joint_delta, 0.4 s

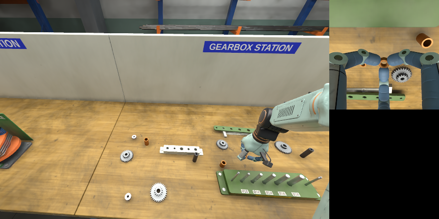R joints 20 15 115 5 41 -83, 386 -146 73, 0 0 -100, 50 87 0, 14, tips 0 -15 132, 13 7 131, -13 7 131. Torso joints 250. Base. Camera 58 215 646, 75 4 -66, 6 -100 0

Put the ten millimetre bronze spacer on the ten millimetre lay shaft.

R502356606497542502486t500502498i495498498m504498497 B500500500
